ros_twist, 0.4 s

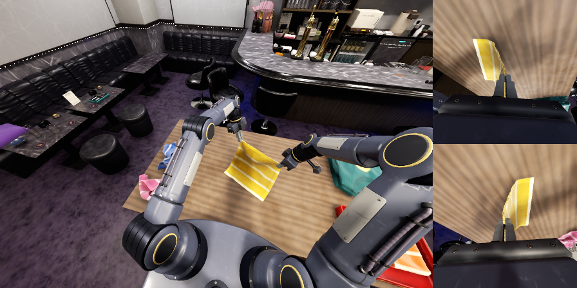R 502 -195 199, 13 28 -95, -87 49 3, 3. L 626 23 200, -22 -35 -91, 87 -50 -2, 3. Base. Camera 49 18 823, 62 16 -76, 25 -97 0

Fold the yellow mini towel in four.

right_twist: {linear: {x: 0.065, y: -0.036, z: -0.071}, angular: {x: -0.07, y: -0.13, z: -0.01}}
right_gripper: {position: 0.000}
left_twist: {linear: {x: 0.065, y: -0.038, z: -0.071}, angular: {x: -0.07, y: -0.13, z: -0.01}}
left_gripper: {position: 0.005}
cmd_vel: {linear: {x: 0.000, y: 0.000}, angular: {z: 0.000}}
